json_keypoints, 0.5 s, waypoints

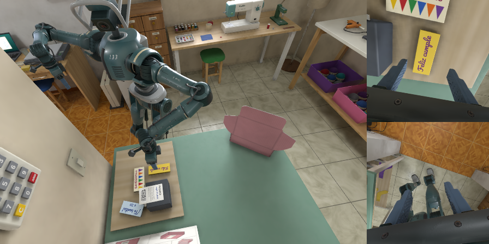R 332 -213 1139, 0 0 -100, -17 -99 0, 60. L 308 430 912, 1 0 -100, -69 -72 0, 74. Base. Camera 492 856 1727, -45 -45 -78, -63 77 -8
{"right": {"points": [332.2, -213.5, 1258.8, 338.3, -174.1, 1138.9, 324.9, -252.7, 1138.8]}, "left": {"points": [307.1, 429.8, 1031.7, 275.5, 395.6, 911.4, 340.7, 463.7, 911.9]}, "base": [0.0, 0.0, 0.000]}

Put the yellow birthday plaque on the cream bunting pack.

{"right": {"points": [332.1, -213.1, 1259.0, 338.3, -173.7, 1139.0, 324.8, -252.3, 1139.0]}, "left": {"points": [309.0, 437.3, 957.8, 281.1, 406.4, 837.3, 340.0, 468.8, 838.2]}}
